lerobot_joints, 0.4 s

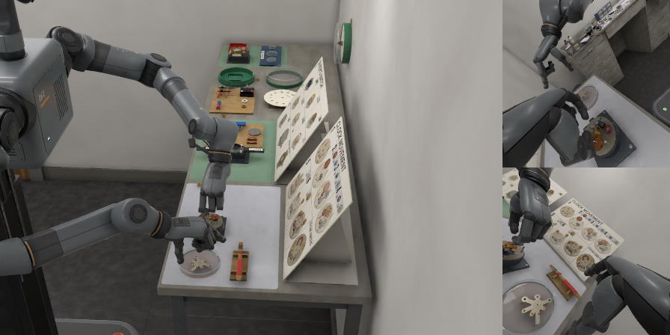R joints -4 57 -29 126 10 -39 43, 520 -212 113, 30 9 -95, 91 29 31, 69, tips 17 -13 121, 29 102 125, 6 44 74, -13 40 66. L joints 52 42 -64 97 89 -57 -43, 517 3 74, 0 1 -100, 11 99 1, 9, tips 17 -28 107, 26 -64 109, 6 -43 74, -13 -40 66. Torso joints 762. Base. Camera 684 -1330 1092, -3 84 -55, 100 5 1
{"right_j1.pos": -4.3, "right_j2.pos": 57.4, "right_j3.pos": -29.1, "right_j4.pos": 125.7, "right_j5.pos": 10.0, "right_j6.pos": -39.2, "right_j7.pos": 43.4, "right_grip.pos": 72, "right_thumb_x.pos": 16.9, "right_thumb_y.pos": -13.0, "right_thumb_z.pos": 121.5, "right_index_x.pos": 28.6, "right_index_y.pos": 101.6, "right_index_z.pos": 124.9, "right_middle_x.pos": 5.6, "right_middle_y.pos": 43.7, "right_middle_z.pos": 74.5, "right_ring_x.pos": -13.1, "right_ring_y.pos": 40.5, "right_ring_z.pos": 66.5, "left_j1.pos": 52.4, "left_j2.pos": 42.1, "left_j3.pos": -63.8, "left_j4.pos": 97.2, "left_j5.pos": 89.4, "left_j6.pos": -56.7, "left_j7.pos": -43.1, "left_grip.pos": 10, "left_thumb_x.pos": 17.0, "left_thumb_y.pos": -28.1, "left_thumb_z.pos": 107.4, "left_index_x.pos": 25.5, "left_index_y.pos": -64.3, "left_index_z.pos": 109.0, "left_middle_x.pos": 5.6, "left_middle_y.pos": -43.5, "left_middle_z.pos": 74.4, "left_ring_x.pos": -13.1, "left_ring_y.pos": -40.4, "left_ring_z.pos": 66.3, "t1.pos": 761.7, "forward.pos": 0.0, "left.pos": 0.0, "turn_left.pos": 0.0}

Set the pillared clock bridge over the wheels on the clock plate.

{"right_j1.pos": 2.6, "right_j2.pos": 66.2, "right_j3.pos": -34.6, "right_j4.pos": 124.8, "right_j5.pos": 24.7, "right_j6.pos": -32.8, "right_j7.pos": 35.3, "right_grip.pos": 46, "right_thumb_x.pos": 16.9, "right_thumb_y.pos": 6.2, "right_thumb_z.pos": 123.0, "right_index_x.pos": 27.5, "right_index_y.pos": 89.5, "right_index_z.pos": 125.2, "right_middle_x.pos": 5.6, "right_middle_y.pos": 43.8, "right_middle_z.pos": 74.3, "right_ring_x.pos": -13.3, "right_ring_y.pos": 40.3, "right_ring_z.pos": 66.0, "left_j1.pos": 49.8, "left_j2.pos": 48.1, "left_j3.pos": -61.8, "left_j4.pos": 103.8, "left_j5.pos": 85.9, "left_j6.pos": -52.6, "left_j7.pos": -33.2, "left_grip.pos": 10, "left_thumb_x.pos": 17.0, "left_thumb_y.pos": -28.3, "left_thumb_z.pos": 107.4, "left_index_x.pos": 25.2, "left_index_y.pos": -63.7, "left_index_z.pos": 109.0, "left_middle_x.pos": 5.6, "left_middle_y.pos": -43.5, "left_middle_z.pos": 74.1, "left_ring_x.pos": -13.2, "left_ring_y.pos": -40.4, "left_ring_z.pos": 66.0, "t1.pos": 761.7, "forward.pos": 0.0, "left.pos": 0.0, "turn_left.pos": 0.0}
